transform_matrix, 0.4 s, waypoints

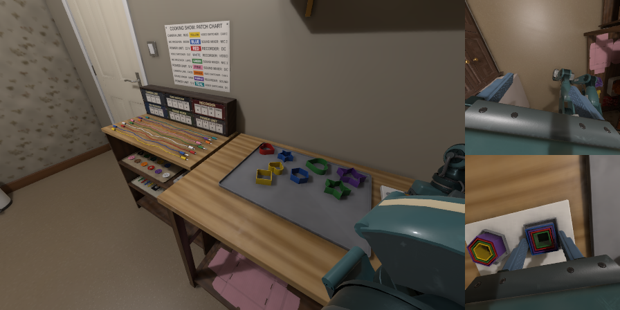R 72 -650 47, -9 19 -98, 90 44 0, 60. L 332 434 296, 0 0 -100, 0 -100 0, 110. Base. Head -32 33. Camera 105 -48 473, 71 -44 -55, -53 -85 0
right matrix: -0.428 0.899 -0.094 0.072 0.878 0.438 0.192 -0.650 0.214 -0.001 -0.977 0.047; gripper: 0.060
left matrix: 1.000 0.001 0.000 0.332 0.001 -1.000 0.000 0.434 0.000 0.000 -1.000 0.296; gripper: 0.110
base: 0.000 0.000 0.000
head: -0.559 0.577

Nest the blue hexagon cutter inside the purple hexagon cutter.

right matrix: -0.331 0.940 -0.080 0.124 0.912 0.341 0.226 -0.637 0.240 0.002 -0.971 0.083
left matrix: 1.000 0.001 0.001 0.332 0.001 -1.000 0.000 0.434 0.001 0.000 -1.000 0.296
